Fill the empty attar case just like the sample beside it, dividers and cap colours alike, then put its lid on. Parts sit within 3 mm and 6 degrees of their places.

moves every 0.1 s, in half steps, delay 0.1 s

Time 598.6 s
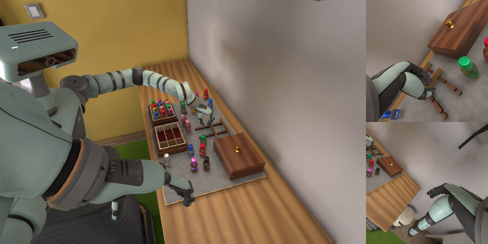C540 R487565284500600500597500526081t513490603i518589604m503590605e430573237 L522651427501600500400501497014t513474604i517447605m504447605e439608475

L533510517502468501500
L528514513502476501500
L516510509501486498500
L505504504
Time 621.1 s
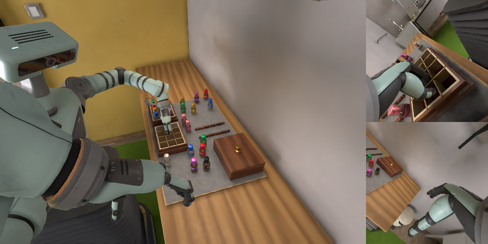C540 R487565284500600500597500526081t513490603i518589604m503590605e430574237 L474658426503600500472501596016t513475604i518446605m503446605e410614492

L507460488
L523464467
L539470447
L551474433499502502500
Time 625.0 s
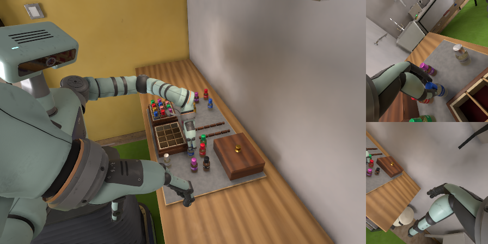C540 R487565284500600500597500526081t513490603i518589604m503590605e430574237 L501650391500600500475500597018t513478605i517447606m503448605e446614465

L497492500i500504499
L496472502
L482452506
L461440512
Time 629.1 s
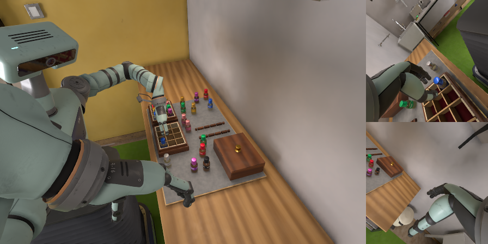C540 R487565284500600500597500526081t513490603i518589604m503590605e430574237 L472640409500600501466499594029t513481604i518440606m503440605e423604488

L523504606500470500500
L523504606501470498500
L525504604501470498500
L525504604500468500500
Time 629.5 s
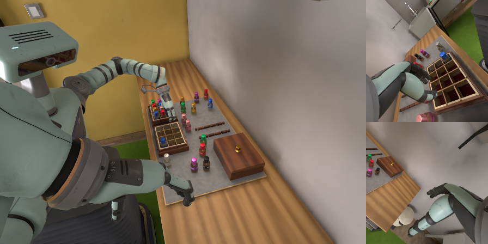C540 R487565284500600500597500526081t513490603i518589604m503590605e430574237 L478640431500600500446500584029t512481604i518440606m503440606e409600495

L526504606500468500500
L525504604503470500500
L523504606503470500500
L525504604501470498500
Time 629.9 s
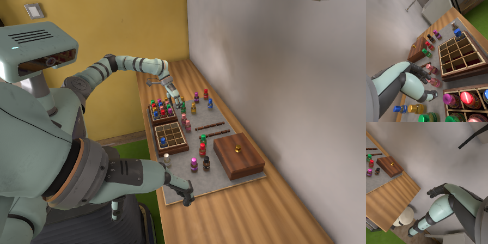C540 R487565284500600500597500526081t513490603i518589604m503590605e430574237 L484640455500600500428500569029t512481604i518440606m503440606e401597497

L525504604501468498500
L524508602500470500500
L520516585500476500500
L515522563503482500500
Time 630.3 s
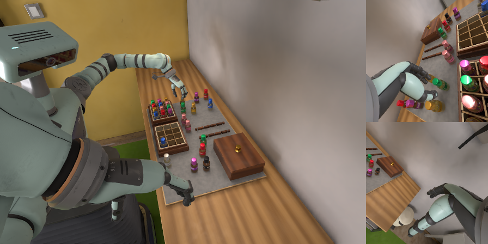C540 R487565284500600500597500526081t513490603i518589604m503590605e430574237 L490641478500600499414500551029t512481604i518440606m503440606e399597498

L509516533503490500500
L502506510
hold
hold
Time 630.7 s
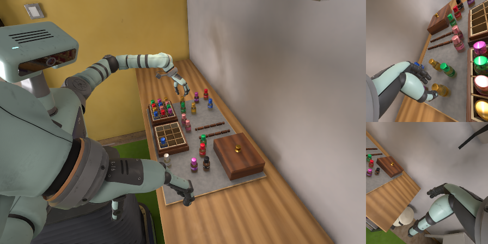C540 R487565284500600500597500526081t513490603i518589604m503590605e430574237 L492644487499600500410500543029t512481604i518440606m503440606e400598498

hold
hold
hold
L498522499t500495500i500506500m500506500
L497540500498498499500
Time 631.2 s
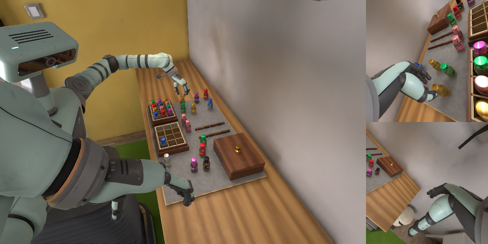C540 R487565284500600500597500526081t513490603i518589604m503590605e430574237 L492644487500600500410500543028t512481604i518440606m503440606e400598498

L497534500i500506500m500506500
L499518502t500496500i500506499m500506499
Li500506500m500506500
L498502499t500501500i500501500m500501500
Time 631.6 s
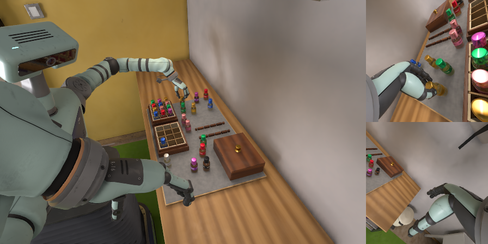C540 R487565284500600500597500526081t513490603i518589604m503590605e430574237 L492650487500600500410500543016t513476604i518447605m503448605e399601497

Lt500498499i500501499
hold
Lt501495499i500503499m501502499
L498498499
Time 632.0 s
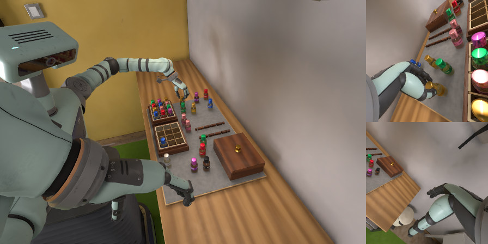C540 R487565284500600500597500526081t513490603i518589604m503590605e430574237 L492650487500600500410500543016t513477604i518448605m503448606e399602497

L497476497
L497450495t500496500
L493426481
L487412463500498500500
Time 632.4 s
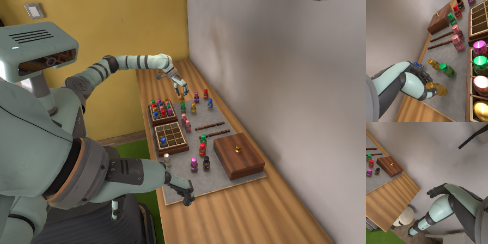C540 R487565284500600500597500526081t513490603i518589604m503590605e430574237 L492643486500600500410500543016t513477605i518448605m504448605e399599498

L481422439
L473440420
L469462406500498500500
L469480400
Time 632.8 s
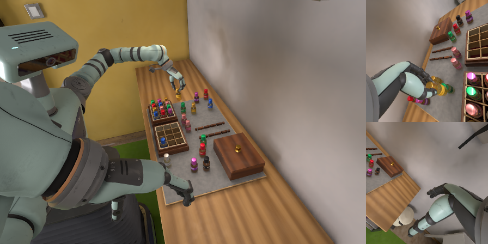C540 R487565284500600500597500526081t513490603i518589604m503590605e430574237 L487627472500600501409500541016t513477605i518448605m504448605e396590498

L467496396
L467506396497498500500
L466512398
L466514398
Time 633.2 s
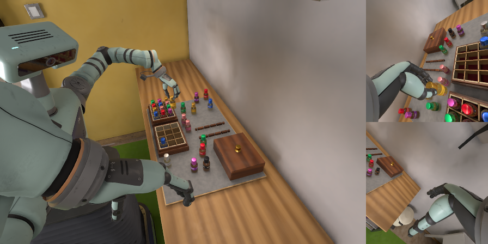C540 R487565284500600500597500526081t513490603i518589604m503590605e430574237 L480627449500600501408500540016t513477605i518448605m504448605e397587498

L467516396
L467516396499498502500
L466518398
L467520402
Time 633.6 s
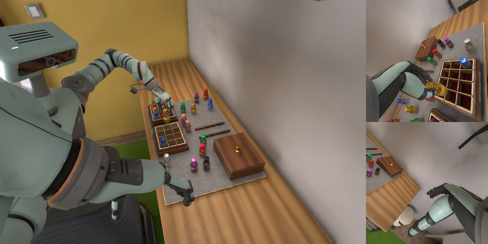C540 R487565284500600500597500526081t513490603i518589604m503590605e430574237 L473630426500600501408500539016t513477605i518448605m504448605e406590496

L473522420498498499500
L481522442
L487516468
L495506491
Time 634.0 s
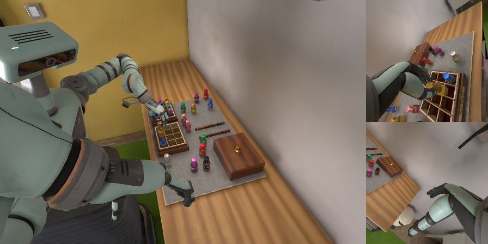C540 R487565284500600500597500526081t513490603i518589604m503590605e430574237 L468634411501600500407500538016t513477605i518448605m504448605e421595490

hold
hold
hold
hold
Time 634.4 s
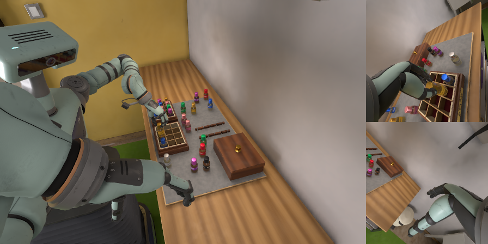C540 R487565284500600500597500526081t513490603i518589604m503590605e430574237 L468635410500600500407500538016t513477605i518448605m504448605e422596490

hold
L500512497502500504500
L500524494502502507500
L501536496500502506500
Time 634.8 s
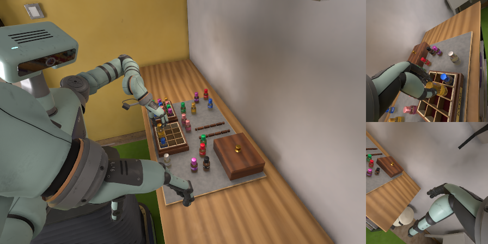C540 R487565284500600500597500526081t513490603i518589604m503590605e430574237 L468636410498600501408498538016t513477605i518448605m504448605e422596489

L500544500500500503500
L497544500
L497538500
L497528500
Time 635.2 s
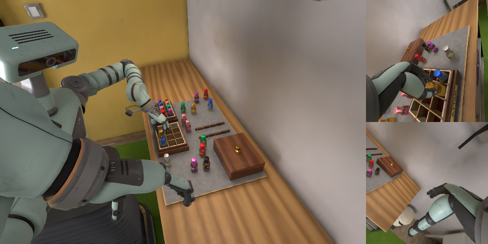C540 R487565284500600500597500526081t513490603i518589604m503590605e430574237 L469645410496600501408496539016t513477605i518448605m504448605e423602489

L498516499
L500508500
hold
hold
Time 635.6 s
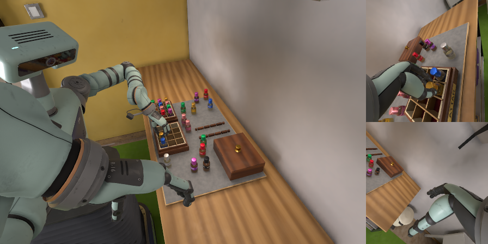C540 R487565284500600500597500526081t513490603i518589604m503590605e430574237 L469648410496600501408496539016t513477605i518448605m504448605e423605488

L497500500
Lt500497499i500501500m500501500
L497502500t500499500
L499504502t500501500i500499500m500499500
Lt500502500m500499500
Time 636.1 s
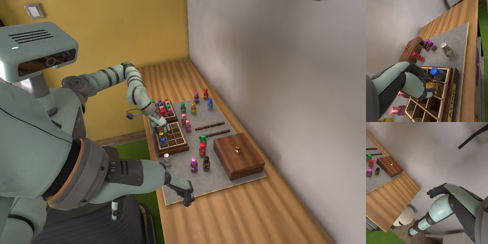C540 R487565284500600500597500526081t513490603i518589604m503590605e430574237 L469648410496600501408496539016t513477605i518448605m504448606e423605488

Lt500502500i500498500m500498500
Lt500503500i500497500m500497500
L498500499t500505500i500494500m500493500
L500484503t500503500
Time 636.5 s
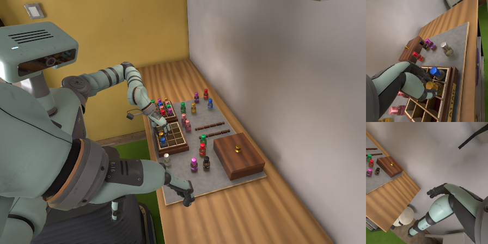C540 R487565284500600500597500526081t513490603i518589604m503590605e430574237 L469648410496600501408496539021t513479605i518446605m504446606e422606488

L505470512500498500500i500496500
L522474536500492500500
L538484563501484498500
L548490580500480497500t500499500
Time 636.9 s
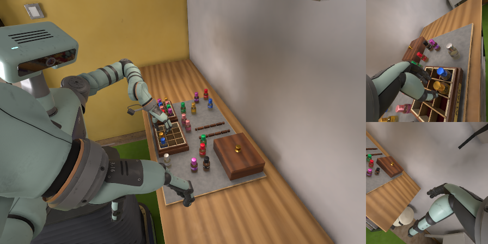C540 R487565284500600500597500526081t513490603i518589604m503590605e430574237 L471644413496600501407496536029t513482605i518440605m504440606e421601490

L552496588500478497500
L555498590501476498500
L556498592501476498500
L555498590501476498500
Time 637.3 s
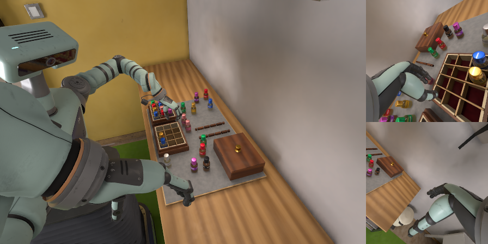C540 R487565284500600500597500526081t513490603i518589604m503590605e430574237 L483642432497600500402497520029t513481605i518440605m504440606e413598494

L555500590501476498500i499500500
L556500589501478498500
L556500589501478498500
L555500590503476497500
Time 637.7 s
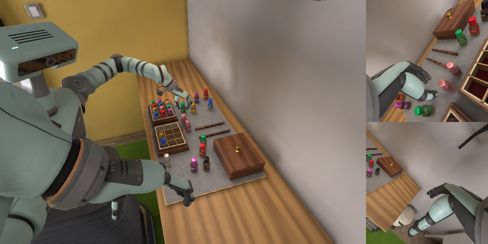C540 R487565284500600500597500526081t513490603i518589604m503590605e430574237 L495642452497600500400497503029t513481605i518440605m504440606e411597494

L555500590503476497500
L556500589503476497500
L557502587501476498500
L556502589501476498500
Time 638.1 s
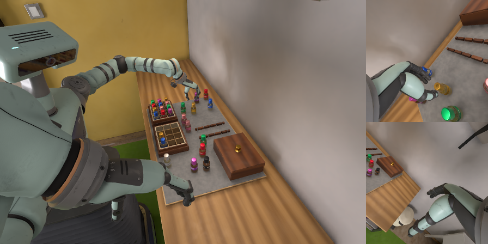C540 R487565284500600500597500526081t513490603i518589604m503590605e430574237 L508641472498600500401498485029t513481605i517440605m504440606e415599493

L556502589503476497500
L556504589503476497500
L554506585503478497500
L544512569503482497500
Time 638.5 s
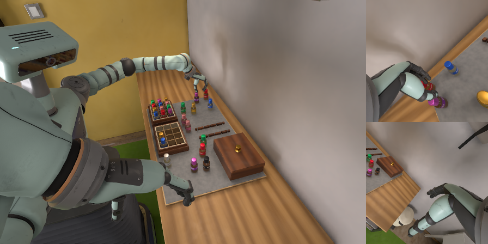C540 R487565284500600500597500526081t513490603i518589604m503590605e430574237 L520642492498600499405498467029t513481605i517440605m504440606e425601488

L533516548503488497500
L518510525
hold
hold
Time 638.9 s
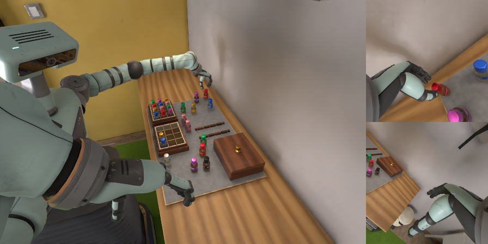C540 R487565284500600500597500526081t513490603i518589604m503590605e430574237 L528644504500600499409499459029t513481605i517440605m504440606e434602481

hold
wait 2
L498502499
L498502499
L498502499
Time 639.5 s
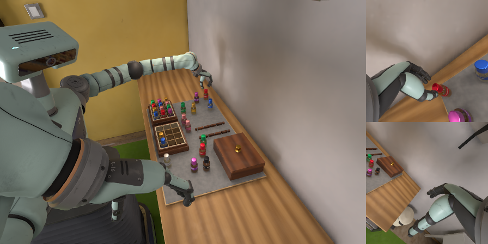C540 R487565284500600500597500526081t513490603i518589604m503590605e430574237 L528644504500600500409500459029t513481605i517440605m504440606e434602481

L498502499
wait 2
L498522499t500495500i500503500m500504500
L500542500500498500500t500493500i500505500m500506500
L499536502i500505500m500506500
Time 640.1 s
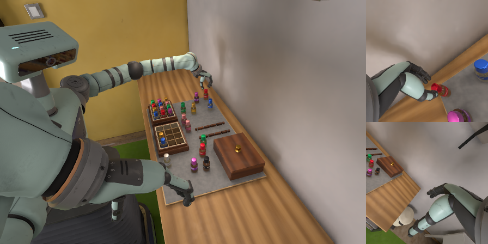C540 R487565284500600500597500526081t513490603i518589604m503590605e430574237 L528646503500600500409500459027t513480605i517441605m504441606e434603481

L499518502t500494499i500505500m500506499
Lt500494499i500505500m500506499
Lt500498499i500501499m500501499
Lt500496499i500502499m500501499
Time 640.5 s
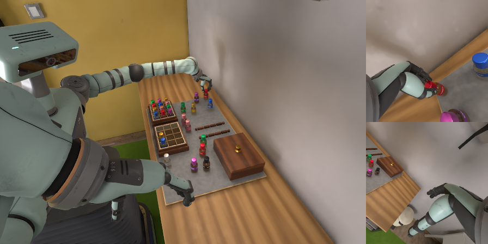C540 R487565284500600500597500526081t513490603i518589604m503590605e430574237 L528651504500600500409500458016t513475605i517446606m504447606e435605480

Li500501499
hold
L497498500
L497476497
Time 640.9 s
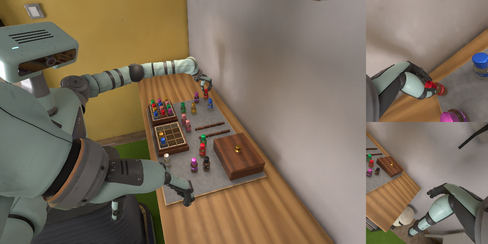C540 R487565284500600500597500526081t513490603i518589604m503590605e430574237 L528651504500600500409500458016t513475605i517446605m504447605e435605480

L495450493500502500500e495470509
L483428480500506500500
L470418464500510500500
L457428446500516500500
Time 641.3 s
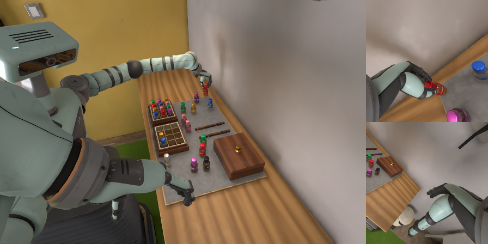C540 R487565284500600500597500526081t513490603i518589604m503590605e430574237 L527641502500600500408500460016t513475605i517446605m504446605e432600482

L446448431499522502500
L438470422499524502500
L435486416497524500500
L434498413497524500500
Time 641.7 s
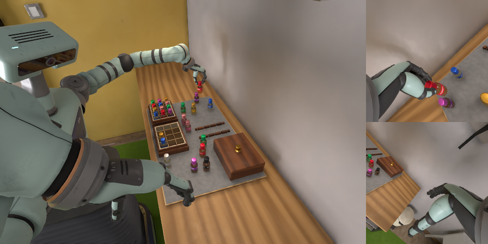C540 R487565284500600500597500526081t513490603i518589604m503590605e430574237 L516629488500600501404500474016t513475605i517446605m504446605e421595490

L433502412499524502500
L433504412499524502500
L434506413497524503500
L436506412497524503500
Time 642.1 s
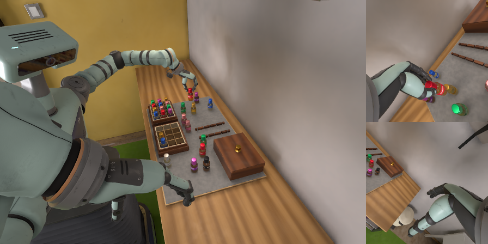C540 R487565284500600500597500526081t513490603i518589604m503590605e430573237 L502629469501600501400501491016t513475605i517446605m504446605e411592495

L434508413499524502500
L434508413499526502500
L434506413497526500500
L434506413497524500500
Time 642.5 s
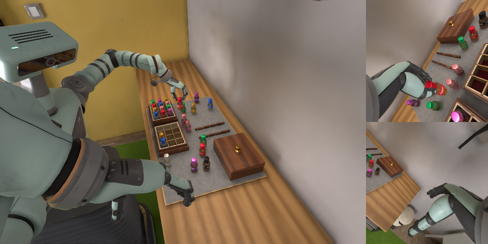C540 R487565284500600500597500526081t513490603i518589604m503590605e430573237 L488630450500600501400500510016t513475605i517446605m504446605e406591496

L434506413499524502500
L434506411499524502500
L436508415499524502500
L446516428499520502500
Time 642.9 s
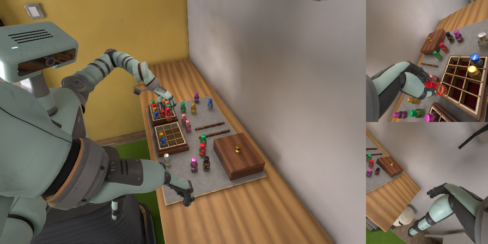C540 R487565284500600500597500526081t513490603i518589604m503590605e430573237 L474631431500600501404500527016t513475605i517446605m504446605e406591496

L460524445499514502500
L476518469499508502500
hold
hold
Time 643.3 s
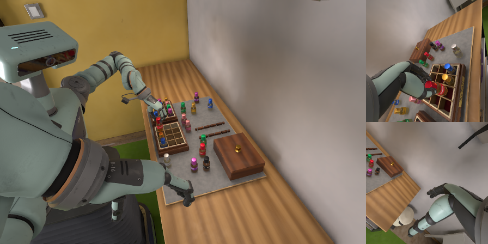C540 R487565284500600500597500526081t513490603i518589604m503590605e430573237 L466634419500600501407499537016t513475605i517446605m504446605e411594494

hold
hold
hold
hold
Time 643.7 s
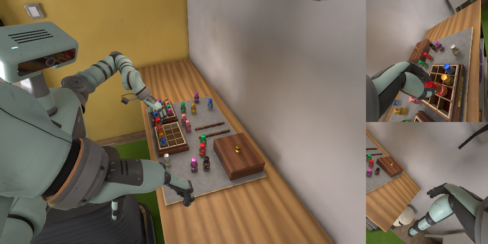C540 R487565284500600500597500526081t513490603i518589604m503590605e430573237 L466634419499600500407499538016t513475605i517446605m504446605e411594494

L498514499501502498500
L498526499
L498538499
L497546500
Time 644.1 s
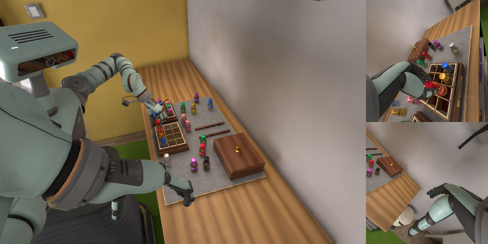C540 R487565284500600500597500526081t513490603i518589604m503590605e430573237 L466638419500600501408500539016t513475605i517446605m504446605e411596494

L499546502
L499540502
L498526499
L498514499
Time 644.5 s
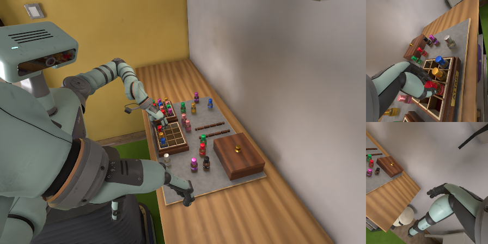C540 R487565284500600500597500526081t513490603i518589604m503590605e430573237 L466647419500600501408499538016t513475605i517446605m504446605e411602494

L497508500
hold
hold
hold
hold
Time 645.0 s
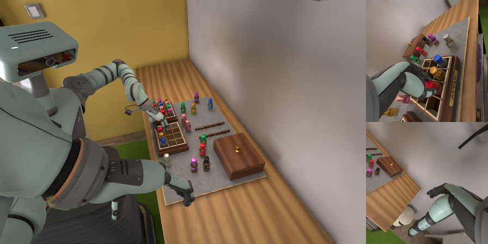C540 R487565284500600500597500526081t513490603i518589604m503590605e430573237 L466649419500600501408500538016t513475605i517446605m504446605e411604494

hold
L499500502
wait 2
L497502500t500497499m500501500
L497504500t500499500i500501500
Lt500501500i500499500m500499500
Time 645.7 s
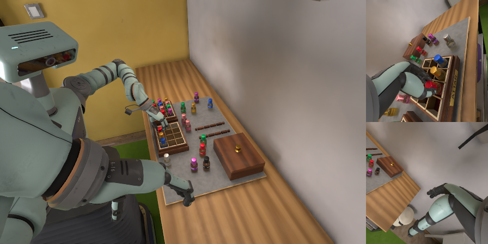C540 R487565284500600500597500526081t513490603i518589604m503590605e430573237 L466648419500600501408500538016t513475605i517446605m504446605e410604494

Lt500502500i500498500m500499500
Lt500502500i500498500m500498500
L500500500t500503500i500497500m500497500
L500484503t500505500i500495500m500495500
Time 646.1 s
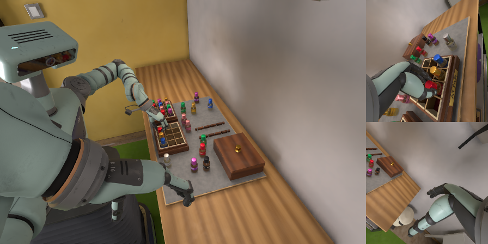C540 R487565284500600500597500526081t513490603i518589604m503590605e430573237 L466649419500600501408500538020t513477605i518444605m504445606e410604494

L504470511i500497500
L516472534500502500500
L529482559
L538490576500502500500
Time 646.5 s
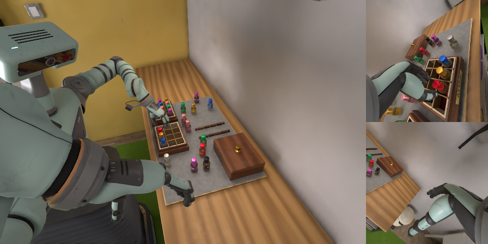C540 R487565284500600500597500526081t513490603i518589604m503590605e430573237 L468644423500600501408499539028t513481605i518440605m503440606e408599495

L541494584
L543496589500502500500
L543498589
L543498589501502498500
